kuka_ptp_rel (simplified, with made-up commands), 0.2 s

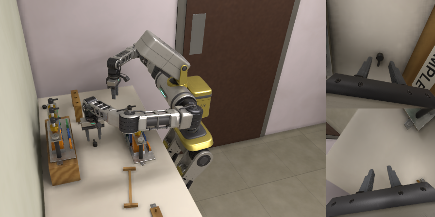R joints 112 85 -103 133 -83 95 -101, 299 -317 957, 0 0 -100, 52 86 0, 36. L joints 97 6 -103 75 100 -81 -23, 475 -22 905, 1 0 -100, 100 0 1, 47. Torso joints 372. Base. Camera 600 1325 1983, -29 -78 -56, -95 33 3

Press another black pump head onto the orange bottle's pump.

R: PTP_REL {A1 -0.15, A2 -0.01, A3 -0.07, A4 -0.04, A5 -0.14, A6 -0.14, A7 -0.04}
L: PTP_REL {A1 -0.10, A2 -0.05, A3 -0.05, A4 -0.11, A5 -0.04, A6 0.06, A7 -0.05}
